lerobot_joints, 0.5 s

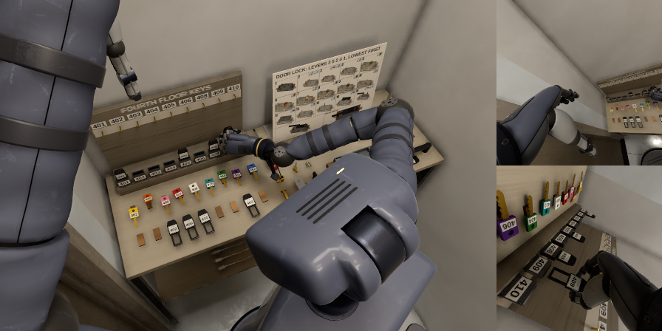R joints 55 68 -92 111 -41 -37 37, 583 -308 153, 87 -41 -29, 42 91 0, 17, tips 15 24 125, 15 67 126, 6 45 63, -10 43 56, -22 42 50. L joints 155 12 -91 59 112 -108 50, 413 48 762, 0 0 -100, -100 0 0, 96, tips 15 12 123, 21 -106 124, 4 -106 125, -13 -107 122, -28 -104 102. Torso joints 816. Base. Camera 53 176 1061, 37 -40 -84, -73 -69 1
{"right_j1.pos": 54.7, "right_j2.pos": 67.7, "right_j3.pos": -92.5, "right_j4.pos": 111.2, "right_j5.pos": -41.0, "right_j6.pos": -37.5, "right_j7.pos": 37.0, "right_grip.pos": 17, "right_thumb_x.pos": 14.9, "right_thumb_y.pos": 24.2, "right_thumb_z.pos": 124.5, "right_index_x.pos": 14.9, "right_index_y.pos": 66.7, "right_index_z.pos": 125.5, "right_middle_x.pos": 6.1, "right_middle_y.pos": 44.6, "right_middle_z.pos": 62.6, "right_ring_x.pos": -10.3, "right_ring_y.pos": 43.2, "right_ring_z.pos": 55.5, "right_little_x.pos": -22.1, "right_little_y.pos": 41.8, "right_little_z.pos": 50.4, "left_j1.pos": 155.3, "left_j2.pos": 12.2, "left_j3.pos": -91.4, "left_j4.pos": 58.9, "left_j5.pos": 112.0, "left_j6.pos": -107.8, "left_j7.pos": 49.9, "left_grip.pos": 100, "left_thumb_x.pos": 15.0, "left_thumb_y.pos": 12.0, "left_thumb_z.pos": 123.1, "left_index_x.pos": 21.1, "left_index_y.pos": -105.7, "left_index_z.pos": 124.2, "left_middle_x.pos": 4.0, "left_middle_y.pos": -106.2, "left_middle_z.pos": 125.3, "left_ring_x.pos": -12.5, "left_ring_y.pos": -106.9, "left_ring_z.pos": 121.5, "left_little_x.pos": -28.1, "left_little_y.pos": -104.4, "left_little_z.pos": 102.2, "t1.pos": 816.0, "forward.pos": 0.0, "left.pos": 0.0, "turn_left.pos": 0.0}

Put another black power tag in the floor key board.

{"right_j1.pos": 53.5, "right_j2.pos": 67.0, "right_j3.pos": -91.8, "right_j4.pos": 109.7, "right_j5.pos": -44.4, "right_j6.pos": -38.0, "right_j7.pos": 38.6, "right_grip.pos": 1, "right_thumb_x.pos": 16.1, "right_thumb_y.pos": 38.7, "right_thumb_z.pos": 120.6, "right_index_x.pos": 17.2, "right_index_y.pos": 51.5, "right_index_z.pos": 121.4, "right_middle_x.pos": 6.0, "right_middle_y.pos": 44.9, "right_middle_z.pos": 63.3, "right_ring_x.pos": -10.6, "right_ring_y.pos": 43.5, "right_ring_z.pos": 55.4, "right_little_x.pos": -21.7, "right_little_y.pos": 41.8, "right_little_z.pos": 50.3, "left_j1.pos": 155.2, "left_j2.pos": 12.2, "left_j3.pos": -91.4, "left_j4.pos": 58.9, "left_j5.pos": 112.0, "left_j6.pos": -107.8, "left_j7.pos": 49.9, "left_grip.pos": 100, "left_thumb_x.pos": 15.0, "left_thumb_y.pos": 12.0, "left_thumb_z.pos": 123.1, "left_index_x.pos": 21.1, "left_index_y.pos": -105.7, "left_index_z.pos": 124.2, "left_middle_x.pos": 4.0, "left_middle_y.pos": -106.2, "left_middle_z.pos": 125.3, "left_ring_x.pos": -12.5, "left_ring_y.pos": -106.9, "left_ring_z.pos": 121.5, "left_little_x.pos": -28.1, "left_little_y.pos": -104.4, "left_little_z.pos": 102.2, "t1.pos": 816.4, "forward.pos": 0.1, "left.pos": 0.0, "turn_left.pos": 0.0}
